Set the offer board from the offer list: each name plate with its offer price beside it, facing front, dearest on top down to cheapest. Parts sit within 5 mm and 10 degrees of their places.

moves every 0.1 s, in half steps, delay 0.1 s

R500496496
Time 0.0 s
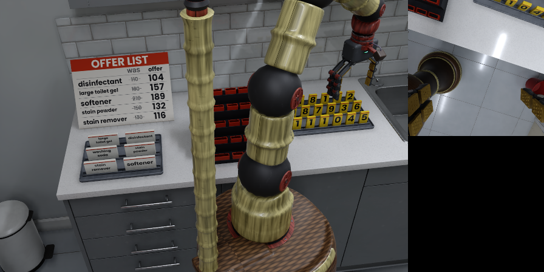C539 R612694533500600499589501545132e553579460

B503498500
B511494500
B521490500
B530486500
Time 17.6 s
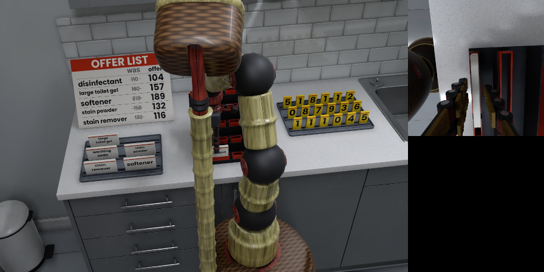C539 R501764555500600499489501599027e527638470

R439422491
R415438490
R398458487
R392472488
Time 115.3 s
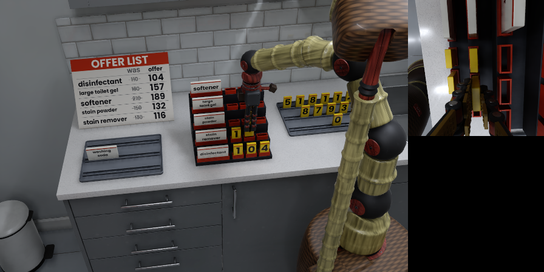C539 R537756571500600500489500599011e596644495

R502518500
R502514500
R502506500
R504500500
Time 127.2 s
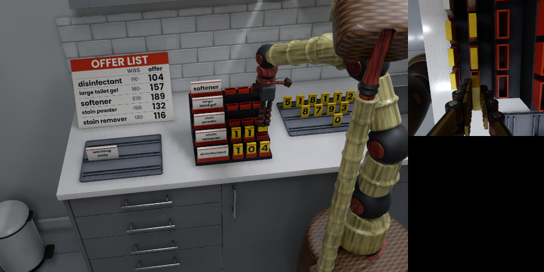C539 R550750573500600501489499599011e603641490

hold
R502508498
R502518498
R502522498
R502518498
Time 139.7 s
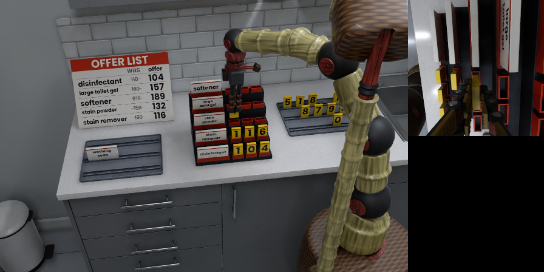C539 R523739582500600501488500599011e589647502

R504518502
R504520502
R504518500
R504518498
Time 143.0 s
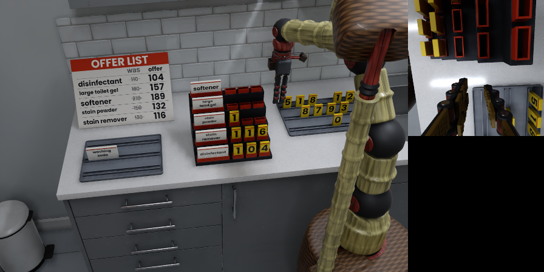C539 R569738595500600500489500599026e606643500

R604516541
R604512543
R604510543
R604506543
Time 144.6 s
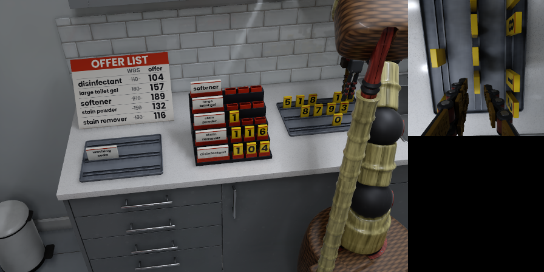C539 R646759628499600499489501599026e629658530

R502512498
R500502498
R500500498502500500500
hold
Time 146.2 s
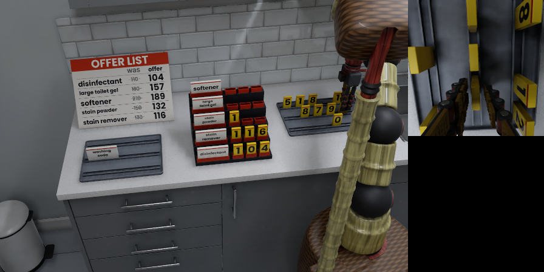C539 R646775629500600500489500599026e630662534

R500496498500500500474
hold
hold
hold
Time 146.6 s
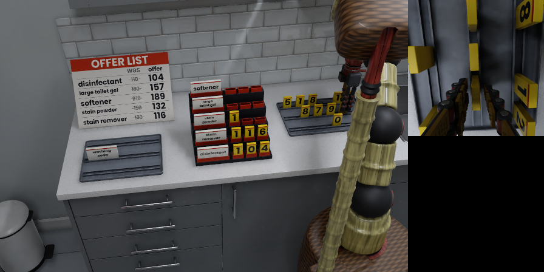C539 R646775629500600500489500599026e630662534

hold
hold
hold
hold
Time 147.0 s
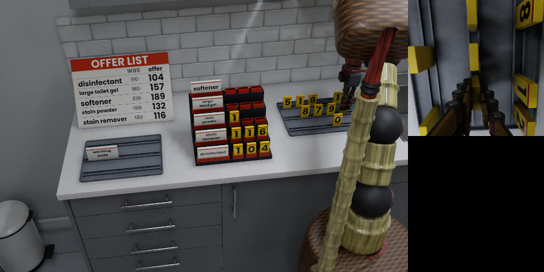C539 R646775629500600500489500599012e630662534

hold
R498488496
R498476496
R498454496
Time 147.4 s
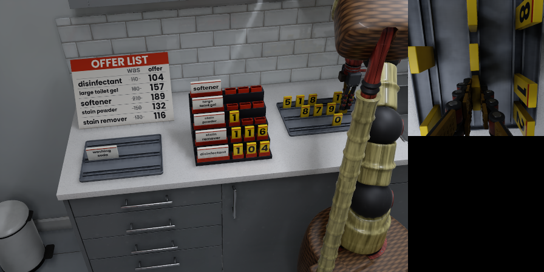C539 R646774629500600500489500599011e630662534

R496434496
R487414489
R472402480
R451408468
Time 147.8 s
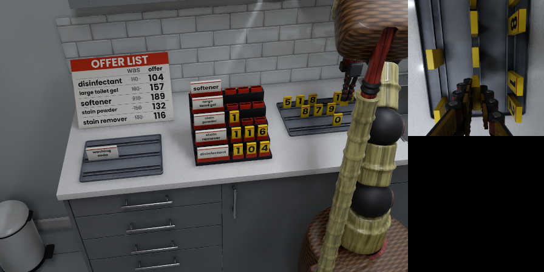C539 R644760627500600500489500599011e629658529

R430426458
R413448450
R407462446
R404474445
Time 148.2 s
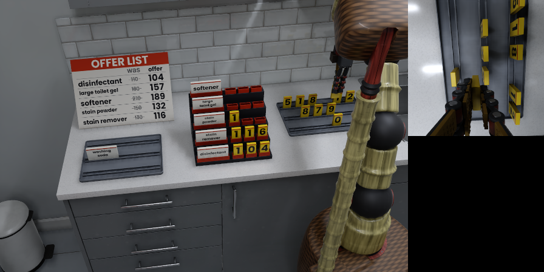C539 R629746619501600501489499599011e623650518

R403480447
R401484447
R399486447
R397486447
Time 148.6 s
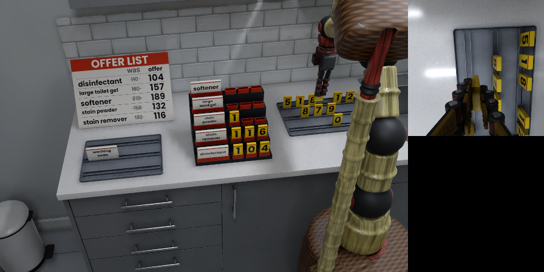C539 R608742608501600501489499599011e616645508

R397484449
R397482451
R399476453
R399472455
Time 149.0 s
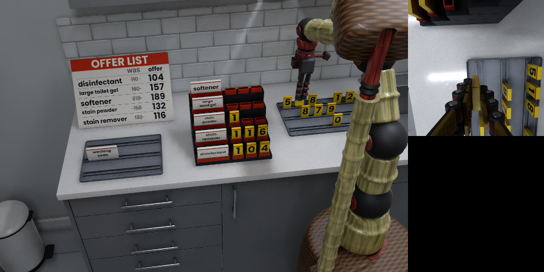C539 R587739598501600501489499599011e611642500

R400468459
R398468461
R396472463
R397480467
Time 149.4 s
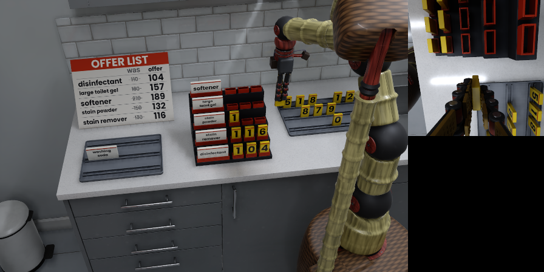C539 R565733590501600501489499599011e606641495

R397488469
R405504477
R420516483
R443526489
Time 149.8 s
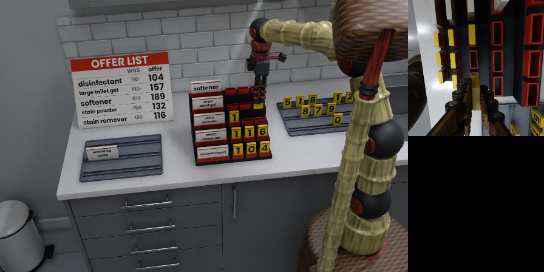C539 R544732585502600501489499599011e600642496

R463530493
R482526496
R494518497
R500508498
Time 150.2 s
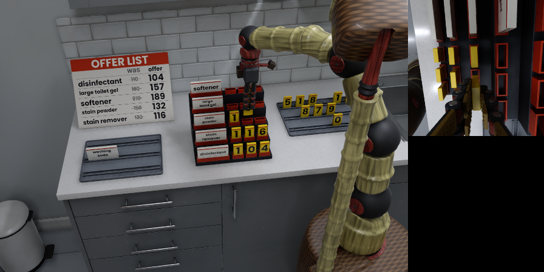C539 R536739583501600500489500599011e595644499

hold
R502498500
hold
hold
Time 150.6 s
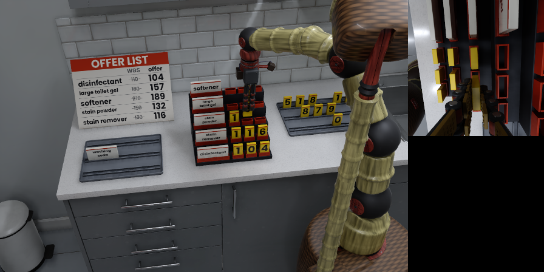C539 R536739583501600501489500599011e595644499

R504506498
R504516498
R504520500
R502520500
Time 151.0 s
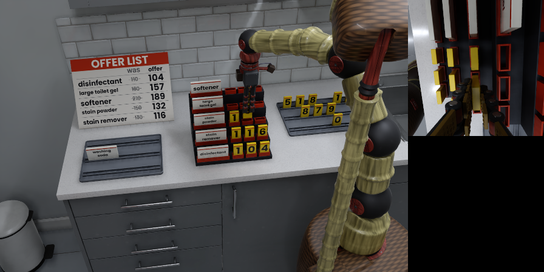C539 R536742583501600500489500599011e595645500

R502518500
R504518498
R504518498
R504516500
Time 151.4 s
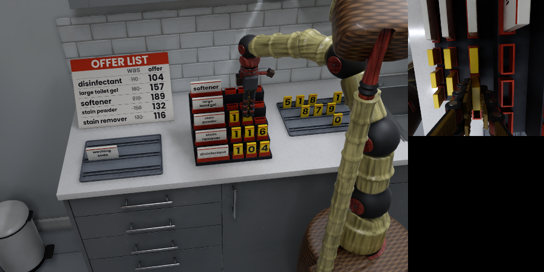C539 R536747583501600500489500599011e594646501

R502510500
hold
hold
R502498500500500500515
hold
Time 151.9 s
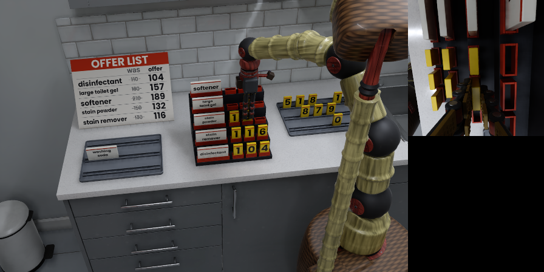C539 R536749583501600501489500599011e593646501

hold
hold
R504496498
hold
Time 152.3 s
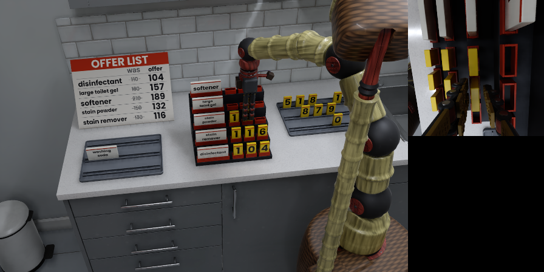C539 R536749584501600500489500599027e593646502

R504492498
R504484500
R504466500
R506442499
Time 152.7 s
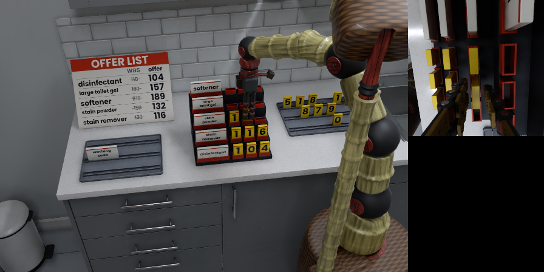C539 R536747583501600500489500599026e594646501

R518428502
R545428512
R574446523
R596472537
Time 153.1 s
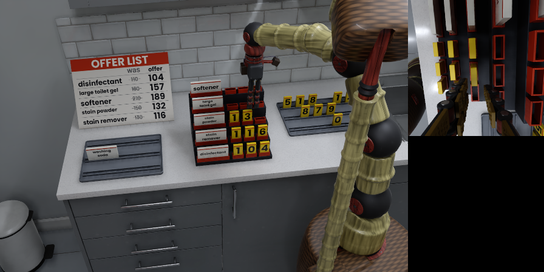C539 R542734585501600501489499599026e597643498

R605498545
R605516549
R601524551
R601530553
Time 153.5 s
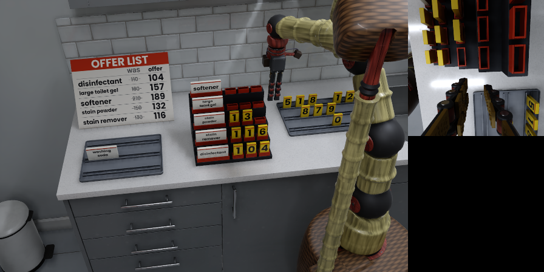C539 R563734595500600500489500599026e603643499

R601530553
R601528553
R599524555
R599518555
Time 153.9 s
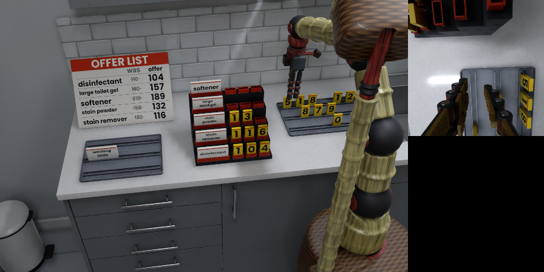C539 R584740606500600499489500599026e608645506

R602512557
R602508557
R600506557
R600502557
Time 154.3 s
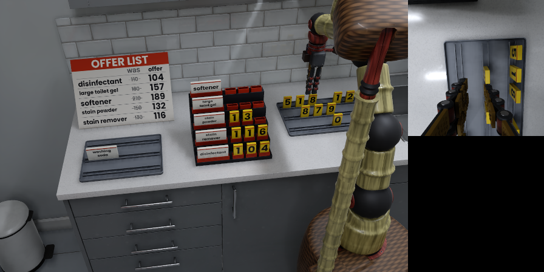C539 R605743618499600499489501599026e613648515

R600502559
R600504559
R598510557
R596514555
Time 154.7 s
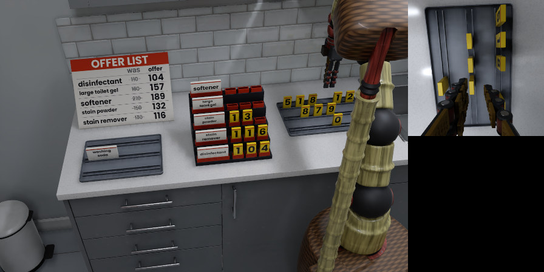C539 R627745631499600499489501599026e621654527

R594520556
R591526554
R585534548
R572542542
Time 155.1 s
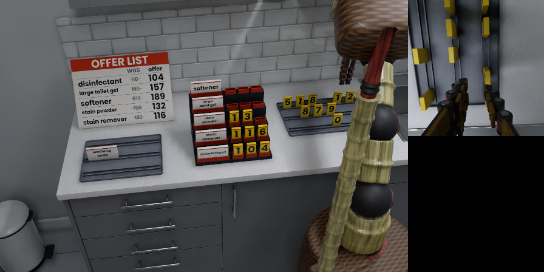C539 R647750643499600499489501599026e629663539

R555544533
R536544521
R519538510
R506526501
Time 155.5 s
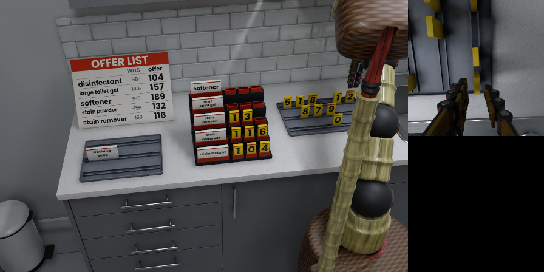C539 R658760650499600499489501599026e636673548

R502514498
hold
hold
hold
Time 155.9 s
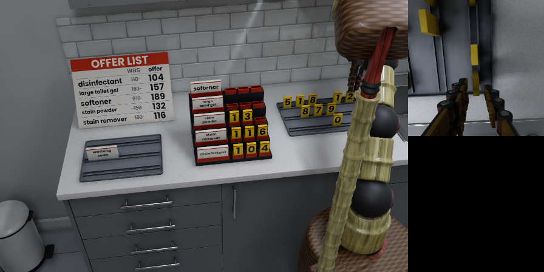C539 R659763650500600500489500599026e636674549

hold
hold
R495496494
R493496495
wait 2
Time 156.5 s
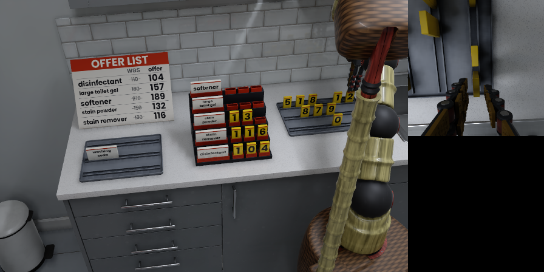C539 R658763650500600500489500599026e636674548

R500496496
hold
R500498496
R502506498
R502520498
R502534498
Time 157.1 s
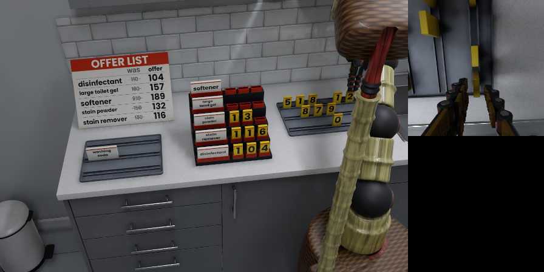C539 R658764650500600500489500599026e636674548

R502538498
R500534498
R500524498
R500514496
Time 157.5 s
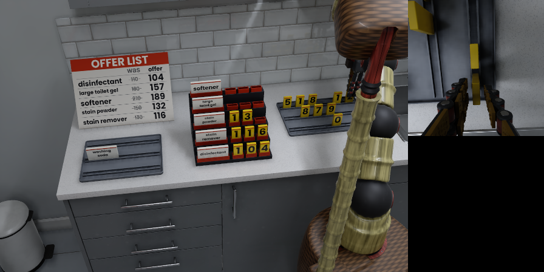C539 R658772650500600500489500599026e637677550

R500506496
hold
hold
R498496496500500500474
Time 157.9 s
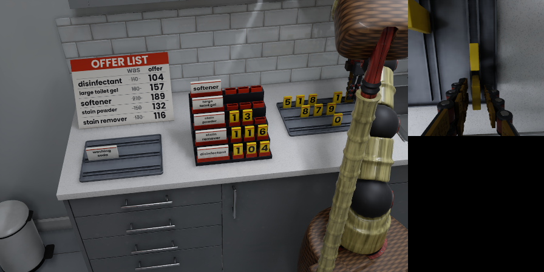C539 R658775650500600500489500599026e637677550

hold
hold
hold
hold
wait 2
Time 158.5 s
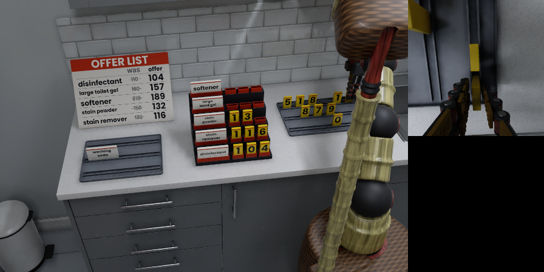C539 R658775650500600500489500599018e637677550

hold
hold
hold
R500494498
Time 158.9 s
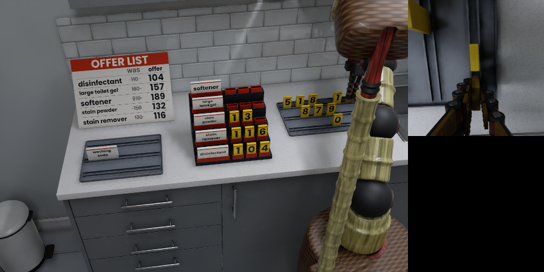C539 R658775650500600500489500599011e637677550

R500486498
R500476496
R497454494
R495434492
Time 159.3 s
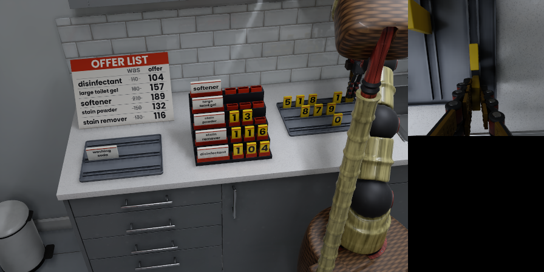C539 R658773650500600500489500599011e637677550

R485414487
R472406477
R452414462
R435430448
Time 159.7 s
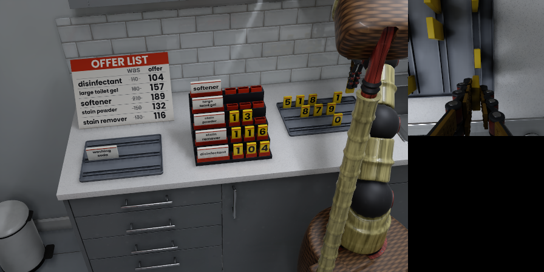C539 R656757648500600500489500599011e634670545

R420450439
R416460435
R414474434
R412480434
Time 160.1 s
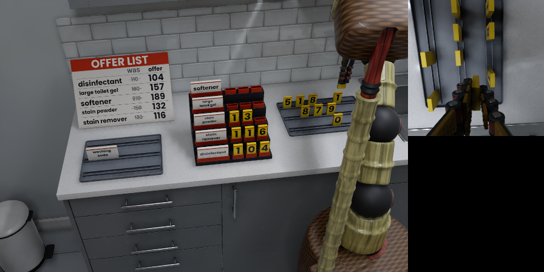C539 R640746636501600501489499599011e627658533

R409486432
R409490432
R409492432
R410492434
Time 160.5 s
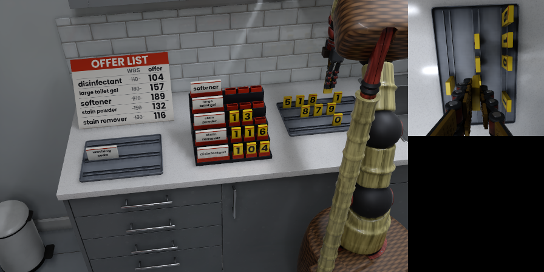C539 R621743623501600500489500599011e619650519

R408490436
R408488436
R408482438
R408476440
